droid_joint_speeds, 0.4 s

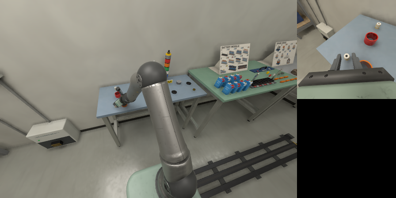R joints -8 35 6 110 112 23 43, 635 230 806, 54 54 -64, 70 -71 -1, 33. Torso joints 379. Base. Camera 12 128 1395, 70 -20 -69, -27 -96 0

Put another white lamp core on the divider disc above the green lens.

[-0.03, 0.05, -0.01, -0.02, 0.06, 0.00, -0.05, 0.70, 0.000, 0.000, 0.000, 0.000]
